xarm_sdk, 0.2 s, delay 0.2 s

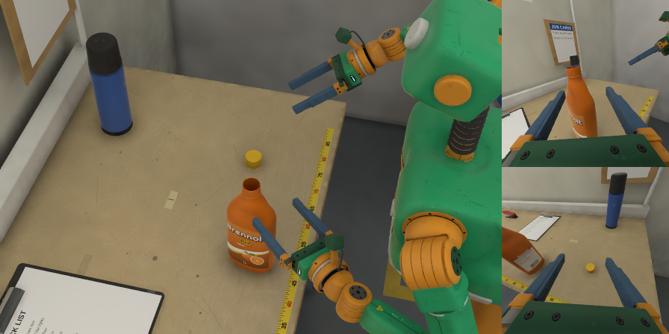R 362 -328 208, 80 33 -51, 28 -94 -18, 80. L 334 -13 202, 73 -69 -2, -69 -73 -4, 80. Camera 175 852 1354, 16 -64 -76, -97 -24 0
right.set_servo_cartesian([362.0, -328.0, 208.1, -160.6, -57.6, 0.0])
right.set_gripper_position(850)
left.set_servo_cartesian([333.7, -12.8, 201.6, -115.4, -87.3, -108.0])
left.set_gripper_position(850)

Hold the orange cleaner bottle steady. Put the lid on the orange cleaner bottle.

right.set_servo_cartesian([395.1, -311.9, 135.6, -172.4, -48.2, 2.7])
left.set_servo_cartesian([296.3, -4.0, 140.7, -181.0, -80.4, -29.1])
